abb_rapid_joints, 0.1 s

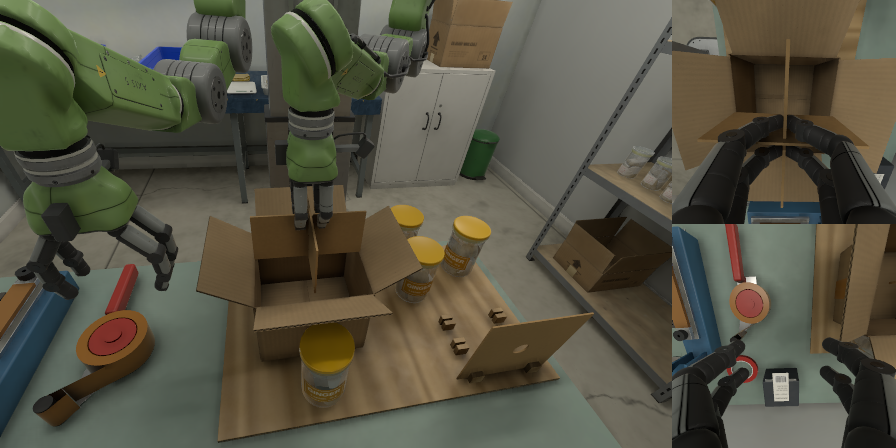R joints 15 19 43 56 108 162 3, 573 -328 1040, 0 0 -100, 0 100 0, 86, tips 18 -51 146, 18 51 147, -18 51 147, -18 -51 147. L joints -34 5 74 32 124 142 -21, 486 -74 1043, 1 1 -100, 100 1 1, 0, tips 18 7 146, 18 -6 146, -18 -6 146, -18 7 146. Torso joints 804. Base. Camera 896 -130 1365, -76 19 -62, 18 98 7
T_ROB_R: MoveAbsJ [14.7,18.8,43.1,55.8,107.5,161.9,2.9], vmax, fine, tool0;
T_ROB_R: g_MoveTo 85.9;
T_ROB_R: Set_thumb [18.4,-50.9,146.3];
T_ROB_R: Set_index [18.4,51.0,146.8];
T_ROB_R: Set_middle [-18.4,51.0,146.8];
T_ROB_R: Set_ring [-18.4,-51.1,146.8];
T_ROB_L: MoveAbsJ [-34.1,4.6,74.1,31.5,123.9,142.0,-21.1], vmax, fine, tool0;
T_ROB_L: g_MoveTo 0.0;
T_ROB_L: Set_thumb [18.4,7.1,145.8];
T_ROB_L: Set_index [18.4,-6.0,146.2];
T_ROB_L: Set_middle [-18.4,-6.2,146.0];
T_ROB_L: Set_ring [-18.4,6.8,145.9];
Set_torso [803.5];
Set_base [0.0,0.0,0.0];

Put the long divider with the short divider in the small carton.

T_ROB_R: g_MoveTo 86.1;
T_ROB_R: Set_thumb [18.4,-50.7,146.3];
T_ROB_R: Set_index [18.4,51.4,146.7];
T_ROB_R: Set_middle [-18.4,51.4,146.7];
T_ROB_R: Set_ring [-18.4,-51.4,146.7];
T_ROB_L: MoveAbsJ [-34.0,4.3,72.1,32.9,125.4,140.5,-20.1], vmax, fine, tool0;
T_ROB_L: Set_thumb [18.4,-8.8,137.6];
T_ROB_L: Set_index [18.4,18.6,132.0];
T_ROB_L: Set_middle [-18.4,17.7,132.1];
T_ROB_L: Set_ring [-18.4,-17.9,132.0];
Set_base [-0.2,0.2,0.0];
